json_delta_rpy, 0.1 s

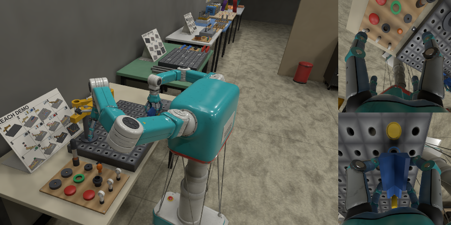R 396 -122 66, -1 1 -100, -82 57 1, 70, tips 0 -42 123, 41 0 123, 0 41 123, -42 0 123. L 332 419 241, 1 0 -100, 100 0 1, 126, tips 0 73 123, 73 0 123, 0 -73 123, -73 0 123. Base. Camera -312 1070 868, 39 -77 -50, -87 -48 7

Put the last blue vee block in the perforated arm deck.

{"right": {"position": {"x": 0.7, "y": -0.5, "z": -6.6}, "grip": 0.44}}
